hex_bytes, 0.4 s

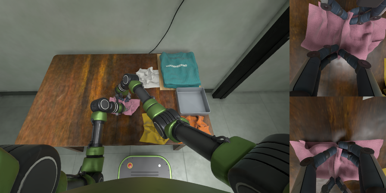R -147 843 456, 2 100 -4, 100 -2 0, 4, tips 0 -11 140, 12 10 143, -12 10 143. L -165 817 361, -5 95 31, 100 5 1, 0, tips 0 11 146, 12 -6 147, -12 -6 147. Base. Head 0 60. Camera 859, 0 87 50, 100 0 0

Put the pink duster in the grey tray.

8007B67FD800800800FF98008308048007D17FF8007CB804800800800800800800FFF800800800800800800800800800800800800800800
